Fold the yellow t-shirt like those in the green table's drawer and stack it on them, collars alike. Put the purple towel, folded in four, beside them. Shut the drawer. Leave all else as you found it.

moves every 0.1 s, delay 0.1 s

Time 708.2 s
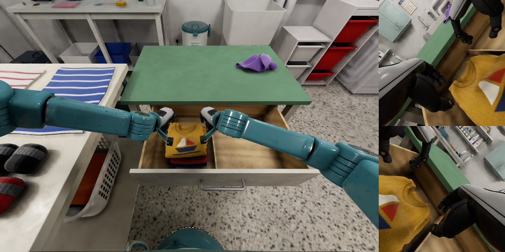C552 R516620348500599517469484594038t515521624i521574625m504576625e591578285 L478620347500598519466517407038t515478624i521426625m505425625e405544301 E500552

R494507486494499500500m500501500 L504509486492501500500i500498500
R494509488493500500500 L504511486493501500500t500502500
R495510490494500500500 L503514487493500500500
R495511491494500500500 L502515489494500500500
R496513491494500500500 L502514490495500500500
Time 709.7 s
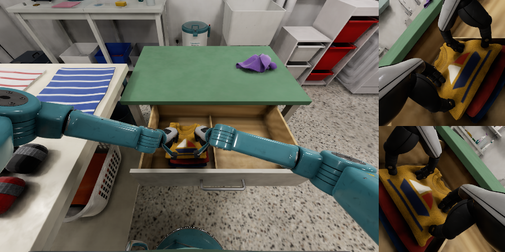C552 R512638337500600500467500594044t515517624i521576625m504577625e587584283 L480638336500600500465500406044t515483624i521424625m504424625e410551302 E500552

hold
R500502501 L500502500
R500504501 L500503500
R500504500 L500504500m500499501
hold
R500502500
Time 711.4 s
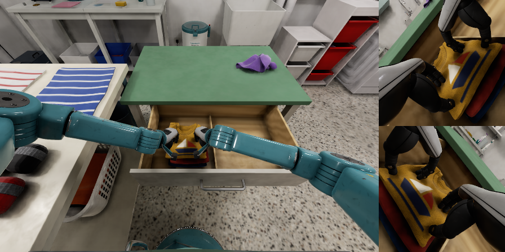C552 R512639337500600500467500594044t515518625i522576625m504577625e587584283 L480639336500600500465500406044t515483624i521423625m504423625e410552302 E500552

L500501500
R502501499 L502502499
R503501498t500499500 L503502498i501500501
R504502498i499500500 L503501498m500500501
R504501498 L504501498
R504501497 L504502497i500501500
R504501497 L504502497
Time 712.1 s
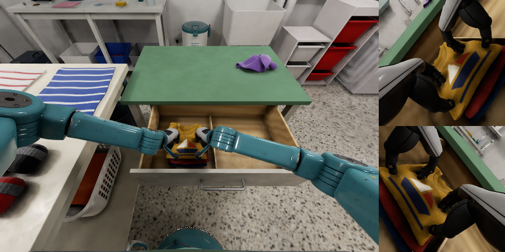C552 R513639336500600500467500594044t515518625i521577625m504577625e588584282 L482639336500600500465500406045t515483624i521423626m504424626e411553302 E500552

R504501498t500499499i500499500 L505501497m501500500
R504501498 L505501497
hold
Rm500499500 Li500500499m500500499
hold
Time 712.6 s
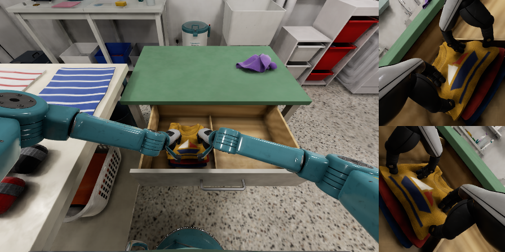C552 R515639335500600500467500594045t515517624i521577625m504576625e590584281 L483639335500600500465500406045t515483624i521424625m504424625e412553302 E500552

Lt500499500
R501500500t500500501i500498500 L501500499
R500494500 L501494499
R500487500 L501487500
R501480501 L500481500i500501501
R501476501i500501500 L499476501i500500501
R502475502501500500500 L497475503501500500500e494481501
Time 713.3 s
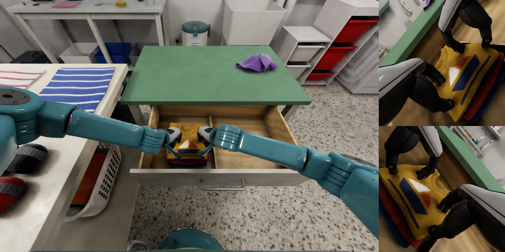C552 R515633335500600500467500594044t515517625i521575625m504576625e591582283 L483633334500600500465500406044t515482624i521424625m504424625e410549303 E500552

R504475503503500500500 L496475504503500500500e494482500
R507476505504500500500 L495476506504500500500e493483499
R508476506504500500500 L494476507504500500500e492486498
R507477505504500500500 L493477506504500501500e491487497
R508476506504500499500 L493477506504501500500e491487496
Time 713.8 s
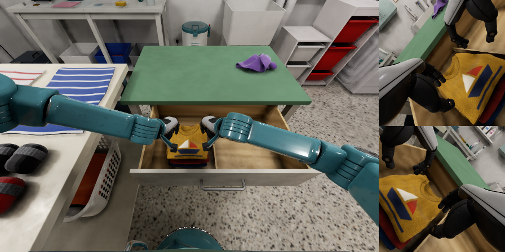C552 R518619338500600506467494594045t515517625i521576625m504576625e595577284 L481619337500600506465506406044t515482624i521423626m504424625e406540302 E500552

R508476506504500500500 L494476507504501500500
R507478505504500500500 L495478506504500500500
R506483504503500500500 L496483505503500500500
R503488503502500500500 L497489503502500500500
R502494502 L498494502
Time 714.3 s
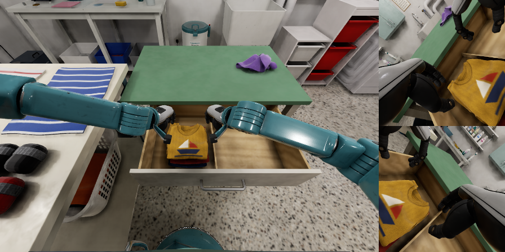C552 R522608340500599513467488594045t515517625i521576625m504576625e598573285 L478608341500599513464512407044t515482624i521423626m504424625e402534300 E500552

hold
hold
hold
E492497
E470490
E438480
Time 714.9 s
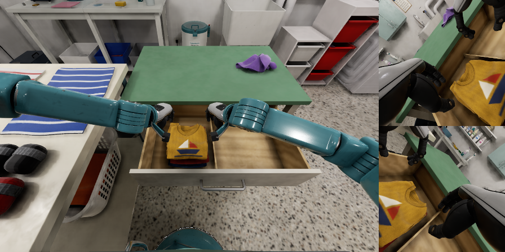C552 R520607341500599514465487593045t515517625i521576625m504576625e597572287 L475607340500599513466513407044t515482624i521423626m504424625e400534298 E499551

E405470
E381462
E369458
E371459
E388465
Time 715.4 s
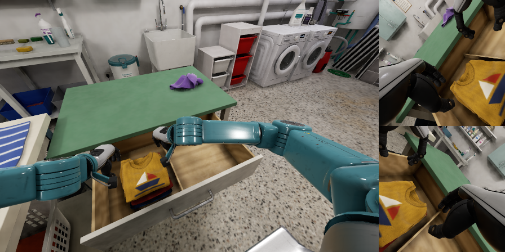C541 R460610334493599511421487560045t515517625i521576625m504576625e554575329 L422610309493599511522513403044t515482624i521423626m504424625e382537233 E466541

E418474
E453485
hold
hold
hold
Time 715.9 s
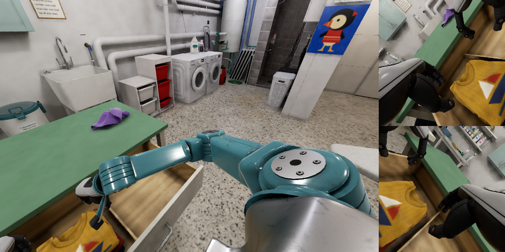C535 R427612313489599508405487528045t515517625i521576625m504576625e517577342 L400612277489599508554513417044t515482624i521423626m504424625e389539191 E446534

hold
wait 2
E496499
E476494
E446486
E417477
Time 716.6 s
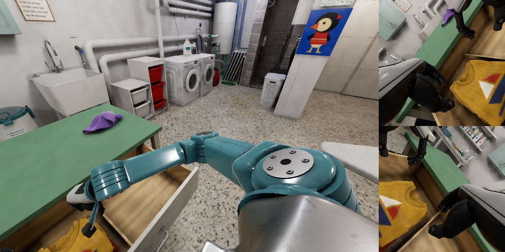C533 R419613306488599507403487519045t515517625i521576625m504576625e506578343 L396613267489599507562513423044t515482624i521423626m504424625e393540181 E440533

E401473
E406474
E430481
hold
hold
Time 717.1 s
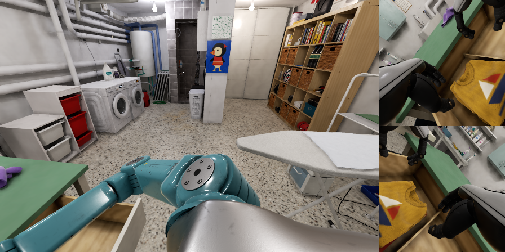C527 R395615264487599501404487476045t515517625i521576625m504576625e458580335 L390615220487599501589513456044t515482624i521423626m504424625e424542140 E415526

hold
hold
hold
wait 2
R499491506500500501500e500492505 L498491494500499501500
R499481512500501502500e501487510 L497481487
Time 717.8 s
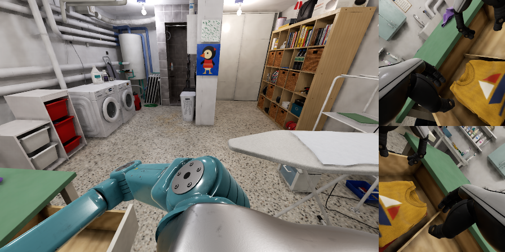C526 R394614263486599501404487474045t515517625i521576625m504576625e456579335 L390614216486599501590513458044t515482624i521423626m504424625e427541138 E414526

R499472517500502502500 L496472481500498502500
R498467521500503502500 L495467477501497502500
R498464523500503502500m500501500 L494464476501497502500e517479478
R498463523500503502500 L494464476500497502500e518478479
R497464523500502502500 L494464476500497503500e519480481
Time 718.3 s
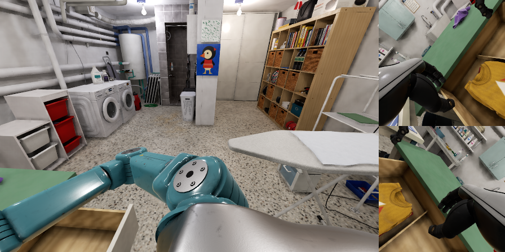C526 R393596274482598502404483479045t515517625i521576625m504576625e458570342 L387596205482598502591517463044t515482624i521423626m504424625e435531126 E414526

R497466522500502502500 L495466477500497503500e519485481
R498473517500502502500 L496474482e515490484
R499482511500502501500 L497483488500499500500e511494492
R499491505 L498491494500499500500
L499497498
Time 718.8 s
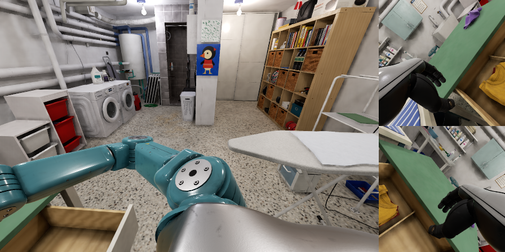C526 R392584282479598502404480482045t515517625i521576625m504577625e460564347 L385584196479598501592520466044t515482624i521423626m504424625e441527119 E414526

hold
hold
E502501
E514503
E538509
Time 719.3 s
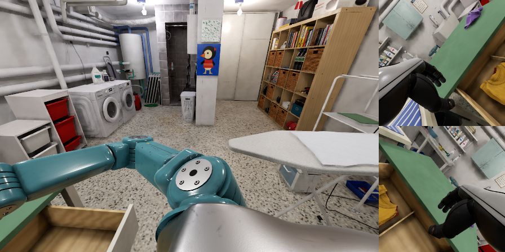C527 R393584284479598502403480484045t515517625i521576625m504577625e461564347 L384584198479598502591520465044t515482624i521423626m504424625e439527120 E415526

E568516
E598523
E624529
E643533
E653535
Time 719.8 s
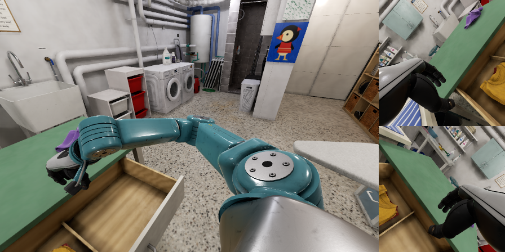C534 R436582331484598513409480536045t515517625i521576625m504577625e527561350 L384582263483598512560520422044t515482624i521423626m504424625e391524167 E446533

E655536
E647534
R501500500 E632531
E608525
R500500500 E578518
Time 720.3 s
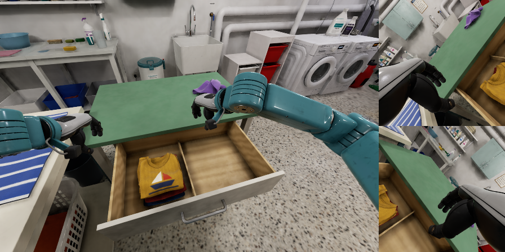C544 R524579348497598520460480590045t515517625i521576625m504577625e603558297 L439579335496598520488520403044t515482624i521423626m504424625e377521263 E491544

E546511
hold
hold
hold
hold
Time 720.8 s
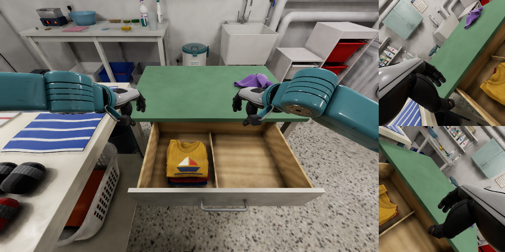C546 R542578343501598521475480595045t515517625i521576625m504577625e612557280 L456578344500598521473520406044t515482624i521423626m504424625e384520282 E500546

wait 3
B500495500
B500487500
B500478500
B501470500
B501462501
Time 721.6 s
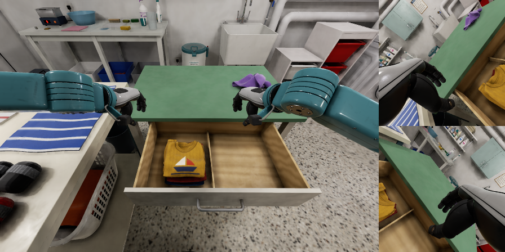C546 R542578343501598521475480595045t515517625i521576625m504577625e614557280 L456578344500598521473520406044t515482624i521423626m504424625e386520282 E500546

B501454501
B501448500
B501443500
B501439501
B501436501
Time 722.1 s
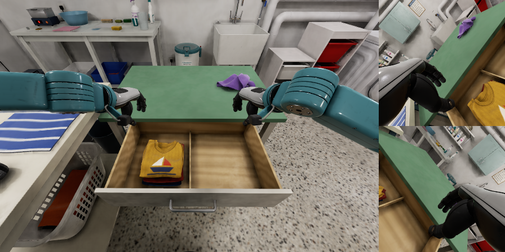C546 R542578343501598521475480595045t515517625i521576625m504577625e615557280 L456578344500598521473520406044t515482624i521423626m504424625e387520282 E500546

B501434500
B501433500
B501434501
B501436501
B501438501
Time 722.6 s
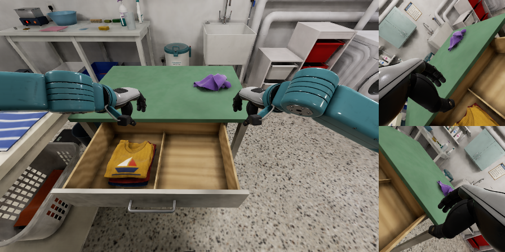C546 R542578343501598521475480595045t515517625i521576625m504577625e615557280 L456578344500598521473520406044t515482624i521423626m504424625e387520282 E500546

B501442500
B501447500
B501453501
B501460501
B500468500
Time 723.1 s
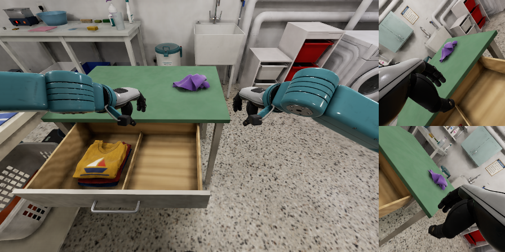C546 R542578343501598521475480595045t515517625i521576625m504577625e613557280 L456578344500598521473520406044t515482624i521423626m504424625e385520282 E500546

B500476500
B500484500
B500493500
hold
hold
